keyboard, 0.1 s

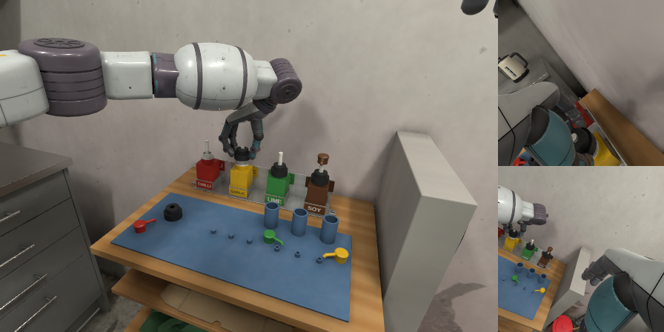R 174 -37 209, 0 100 0, 46 0 89, 119, tips 21 -14 152, 30 130 154, 6 130 155. L -11 323 755, -1 100 0, 87 1 -49, 41, tips 21 -27 153, 30 -89 154, 5 -89 154. Camera 472, 1 44 90, 100 -2 0

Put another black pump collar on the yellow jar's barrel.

L> a1 f7 w1 x14
